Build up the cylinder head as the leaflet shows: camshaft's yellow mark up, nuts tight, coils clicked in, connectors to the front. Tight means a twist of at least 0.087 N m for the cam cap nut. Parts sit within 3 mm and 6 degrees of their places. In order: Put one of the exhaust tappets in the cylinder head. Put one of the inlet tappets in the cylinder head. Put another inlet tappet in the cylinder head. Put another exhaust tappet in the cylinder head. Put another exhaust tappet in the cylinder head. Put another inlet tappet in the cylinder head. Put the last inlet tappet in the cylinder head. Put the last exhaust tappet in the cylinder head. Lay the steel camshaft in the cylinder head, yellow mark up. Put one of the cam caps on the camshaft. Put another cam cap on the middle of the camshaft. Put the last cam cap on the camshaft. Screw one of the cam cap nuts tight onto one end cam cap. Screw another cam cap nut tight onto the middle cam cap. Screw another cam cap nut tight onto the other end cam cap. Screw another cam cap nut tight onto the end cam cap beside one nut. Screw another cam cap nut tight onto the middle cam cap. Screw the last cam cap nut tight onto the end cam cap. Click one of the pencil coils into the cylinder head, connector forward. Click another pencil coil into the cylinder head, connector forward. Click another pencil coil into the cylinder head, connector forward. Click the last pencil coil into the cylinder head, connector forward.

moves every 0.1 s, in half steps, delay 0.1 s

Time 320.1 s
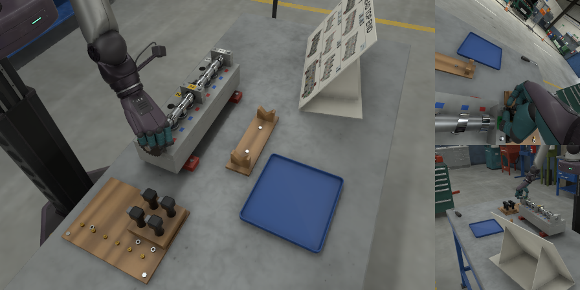C550 R460642374497600504563505423004t518533606i518560608m506543574r490540566l479539560e425508424

R526500519
R525498517
R509496523t504501499
R486494529t503502498
R470494519t501501499
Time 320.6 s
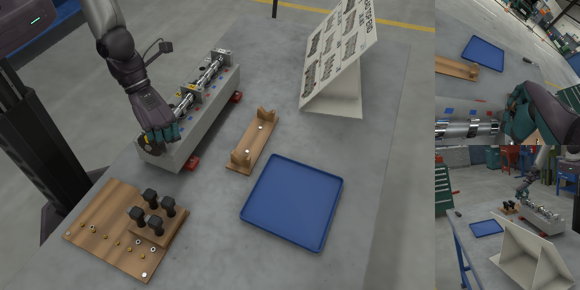C550 R464642380497600504563505423005t517533607i518561608m506543574r490540566l479539560e426509430

R470494503
R475496485
R478500482
R472500480e498496483
R468500479
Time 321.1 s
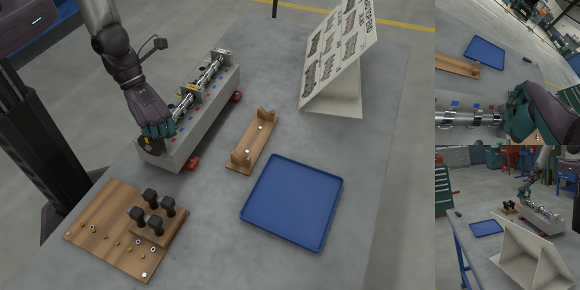C550 R461641381497600504564505423004t518533606i518560608m506543574r490540566l479539560e425507428

R480502464i499501500
R494504451
R499504454
R497500470i498505503
R512498503t499500500i499502501
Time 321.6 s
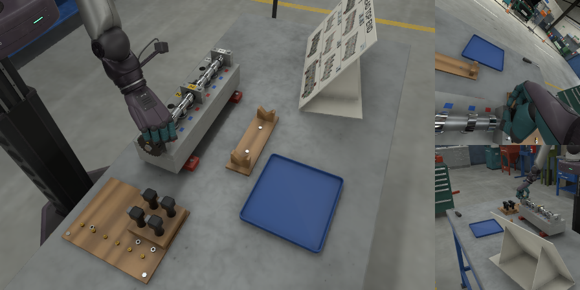C550 R460642375496600503564505423004t518533606i518561607m506543574r490540566l479539560e425508423

R520500520
R526500519i500499499
R527498517i500499500
R509496523t503502499
R482494528t502502499
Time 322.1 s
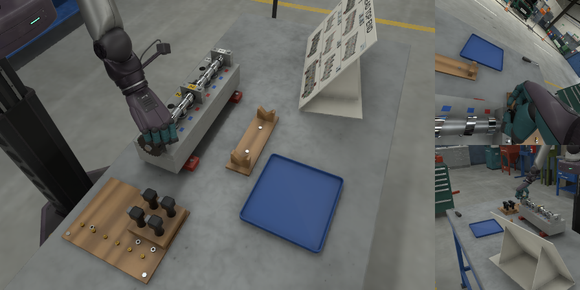C550 R464642379497600504563505423006t517531607i518561608m506543574r490540566l479539560e426509429

R468494521
R469494500
R477498486
R478500480
R472500482
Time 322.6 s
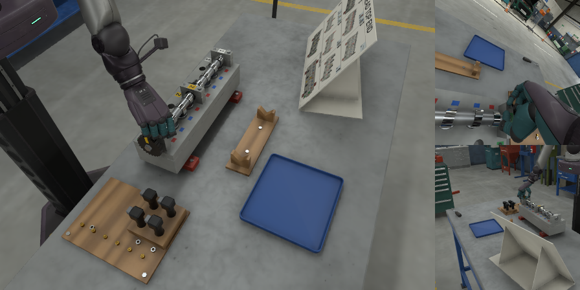C550 R461641381497600504564505423004t518533607i519560608m506543574r490540566l479539560e425507429

R468500479
R480502466i499501500
R494504451
R499504454
R497500470i498505502
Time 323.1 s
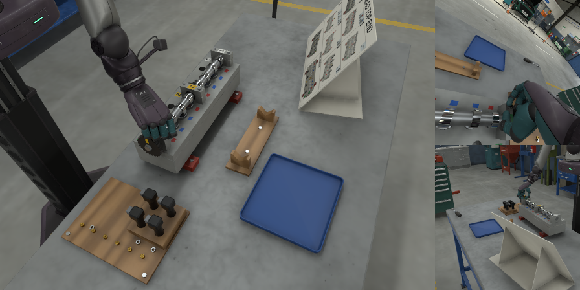C550 R462641378497600503565505424003t518533607i519558606m506543574r490540566l479539560e425508424

R512498503
R520500520t499501499i499500500
R526500519i500499500
R527498517
R510496525t504502499
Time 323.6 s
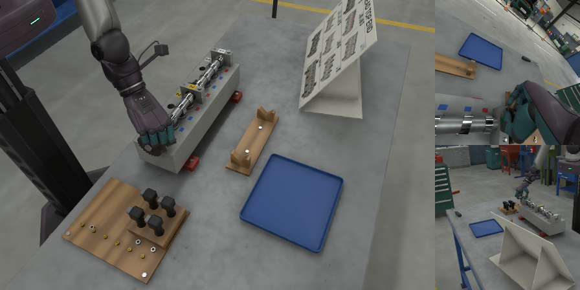C550 R463642378497600504563505423006t516531607i518561608m506543574r490540566l479539560e426509428

R484494529
R468494519
R469494500t500499500
R477498486t499499500
R478500482
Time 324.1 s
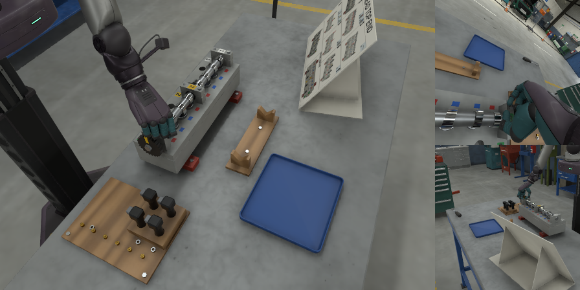C550 R461641381497600504564505423004t518533606i518561608m506543574r490540566l479539560e425508430

R472500482
R468498481i499501500
R482500481
R497500479
R499500479
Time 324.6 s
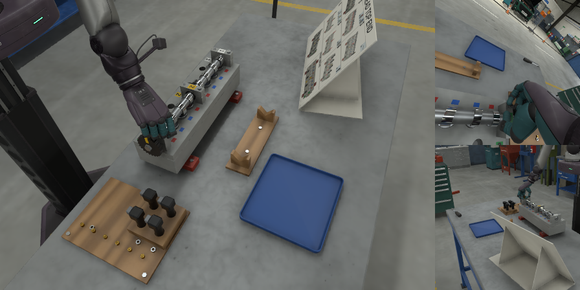C550 R461641381497600504565505424004t517532606i519560607m506543574r490540566l479539560e425507428

Ri498502501
hold
hold
Ri500499500
hold
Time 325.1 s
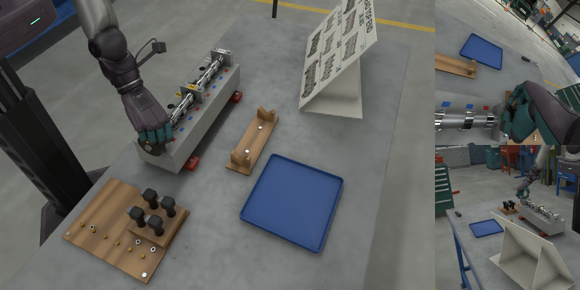C550 R461641378497600504563505423005t517532606i518562608m506543574r490540566l479539560e425508427

hold
R498502483
R499504473
R502504478
R505500495
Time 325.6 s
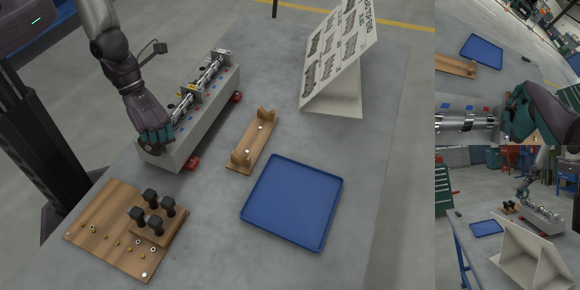C550 R461642376497600504563505423005t517532606i518561608m506543574r490540566l479539560e426508424

R512498509t501501500
R519498515
R525498515t502502500
R527498515t503502499
R506496524t503503498
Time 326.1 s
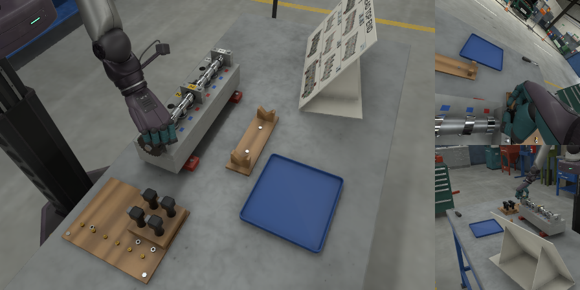C550 R464642378497600504563505423006t517531608i518561608m506543574r490540566l479539560e426509428

R479494532
R465492522t500501500
R471494501t499500501
R477498484
R480500480t499499500
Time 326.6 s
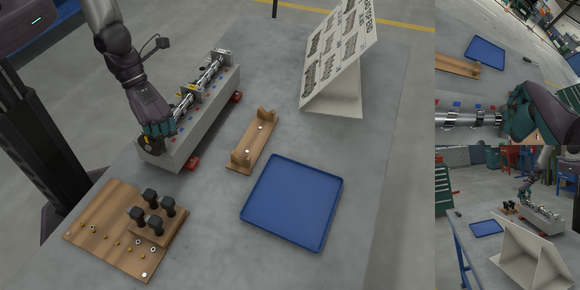C550 R461641381497600504564505423003t518533607i518560608m506543574r490540566l479539560e425508430

R473500483i500501500
R470500482
R482502466i499502501
R498504452i499502501
R503504457
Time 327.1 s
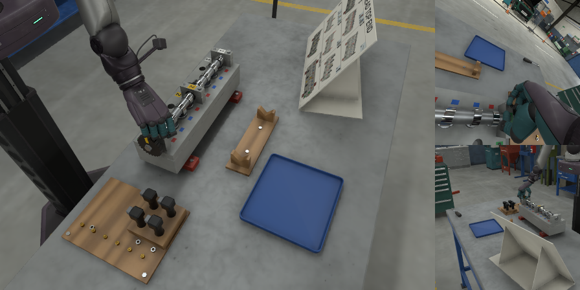C550 R461641381497600504565505424003t517533606i520558606m506543574r490540566l479539560e425507426

R501502473i498506503
R513500505i499501500
R520500520
R526500519i500499499
R527498517t503501499i500499500
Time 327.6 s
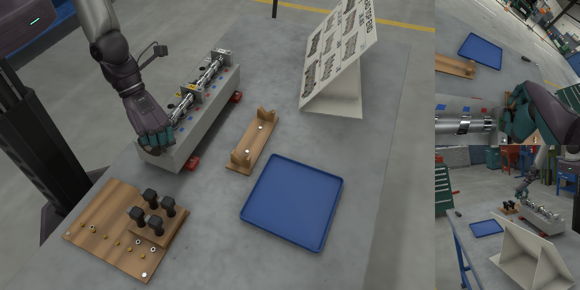C550 R462642377496600504563505423006t514532607i518562608m506543574r490540566l479539560e426509427

R508496525t504502499
R482494530t503503499
R468494521t500501500
R471494501
R477498486
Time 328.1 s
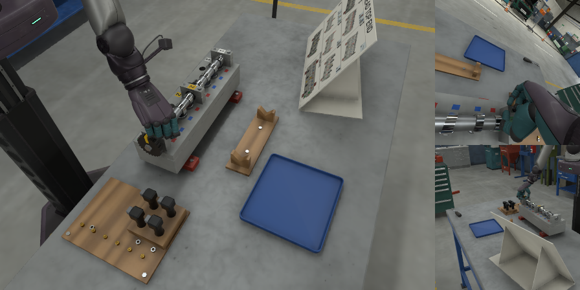C550 R462641382497600504563505423004t518533606i518562608m506543574r490540566l479539560e425508431

R480498480
R473500483
R470500482
R482502466
R496504453
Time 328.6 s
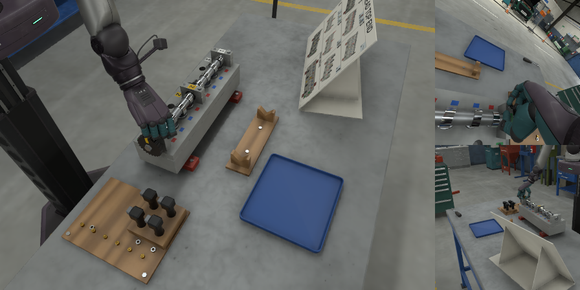C550 R461641381498600504565504424004t518533606i519562608m506543574r490540566l479539560e425507428

R501504457i499500500
R500504477
R516500510
R521500522
R526498519
